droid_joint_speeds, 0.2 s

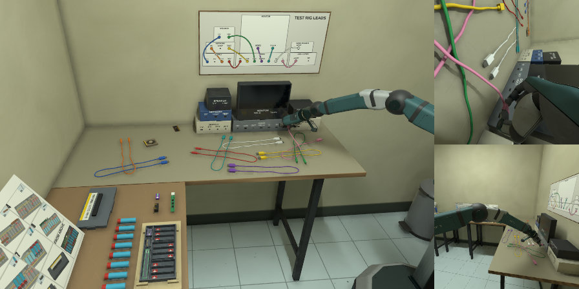R joints 54 68 51 9 -59, 527 -676 870, -16 -66 -74, 98 -19 -5, 4, tips 17 33 107, 18 59 109, 6 45 63. Torso joints 606. Base. Camera 1087 761 1633, -10 -85 -51, -99 11 2

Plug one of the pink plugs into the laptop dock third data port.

[0.01, 0.24, -0.32, 0.07, 0.00, 1.00, 0.000, 0.000, 0.000, 0.000, 0.000, 0.000, 0.000, 0.000, 0.000, 0.000, 0.000, 0.000, 0.00]
